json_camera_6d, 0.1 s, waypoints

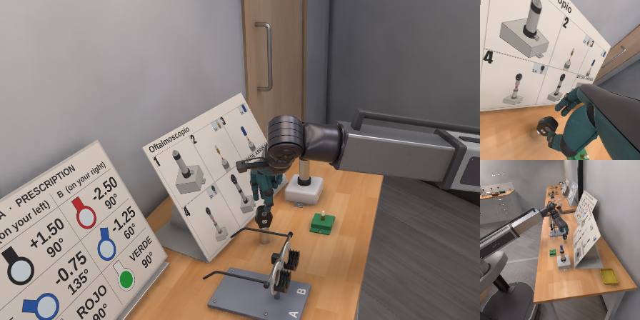R 54 94 1010, 6 90 44, -26 -41 87, 40, tips 15 20 122, 24 75 123, 6 74 122, -8 29 72, -18 31 64. Base. Camera 646, -5 -90 -44
{"arm": {"position": [0.054, 0.094, 1.010], "rotation": [-0.964, 0.164, -0.209, -0.260, -0.413, 0.873], "gripper": 0.040, "thumb": [0.015, 0.020, 0.122], "index": [0.024, 0.075, 0.123], "middle": [0.006, 0.074, 0.122], "ring": [-0.008, 0.029, 0.072], "little": [-0.018, 0.031, 0.064]}, "base": [0.000, 0.000, 0.000]}

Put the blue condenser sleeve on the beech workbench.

{"arm": {"position": [0.054, 0.088, 1.007], "rotation": [-0.966, 0.162, -0.202, -0.252, -0.412, 0.876], "gripper": 0.040, "thumb": [0.015, 0.020, 0.122], "index": [0.024, 0.076, 0.123], "middle": [0.006, 0.074, 0.122], "ring": [-0.009, 0.031, 0.077], "little": [-0.018, 0.032, 0.067]}, "base": [0.000, -0.001, 0.000]}
